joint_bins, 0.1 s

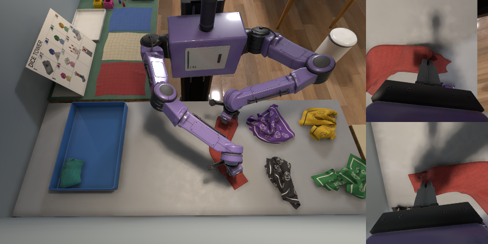R joints 97 -3 69 52 -53 -75 -38, 617 72 846, 17 16 -97, -90 -36 -22, 3. L joints 107 39 68 128 68 87 -64, 356 90 845, 0 0 -100, -82 58 0, 4. Torso joints 675. Base. Camera 766 -151 1757, -42 2 -91, 8 100 -1

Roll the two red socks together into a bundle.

123 125 127 123 125 135 124 5 125 130 124 127 124 124 128 16 128 128 128 128
